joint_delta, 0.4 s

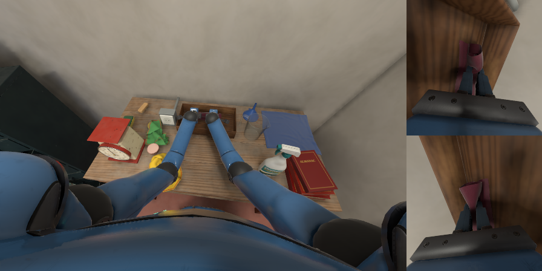R joints -25 34 59 -25 -50 -56, 745 14 44, 74 -1 -67, -67 0 -74, 15. L joints -9 25 73 -9 -50 -78, 745 133 43, 74 0 -67, 67 0 74, 14. Torso joints 696. Base. Camera 101 8 750, 55 7 -83, 12 -99 0

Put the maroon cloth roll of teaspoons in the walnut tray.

R500500496496507505497 L500503495500502500497
